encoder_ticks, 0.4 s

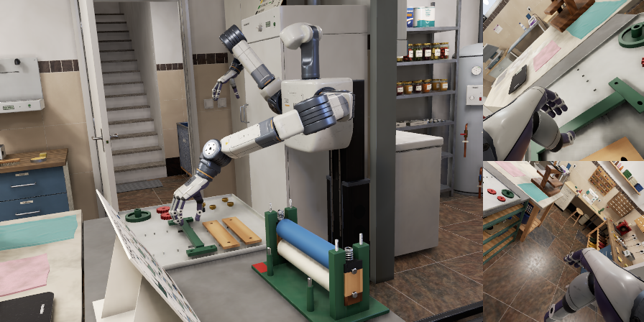R joints 148 16 74 104 68 95 57, 193 -596 379, 0 0 -100, 100 0 0, 96, tips 15 -12 123, 21 106 124, 4 106 125, -13 107 122, -28 104 102. L joints 94 48 -113 95 56 -47 64, 636 247 69, 0 0 -100, -100 2 0, 40, tips 15 -19 124, 21 -74 125, 4 -74 125, -12 -75 121, -27 -77 109. Torso joints 747. Base. Camera 914 1488 501, -34 -92 -20, -93 36 -6
3730,2225,2886,3231,2822,3126,2692,96,15,-12,123,21,106,124,4,106,125,-13,107,122,-28,104,102,3117,2597,760,3130,2681,1508,2779,40,15,-19,124,21,-74,125,4,-74,125,-12,-75,121,-27,-77,109,747,0,0,2048

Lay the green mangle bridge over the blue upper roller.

3730,2224,2885,3230,2821,3128,2693,96,15,-12,123,21,106,124,4,106,125,-13,107,122,-28,104,102,3076,2579,740,3103,2628,1546,2823,40,15,-19,124,21,-74,125,4,-74,125,-12,-75,121,-27,-77,109,746,0,0,2048
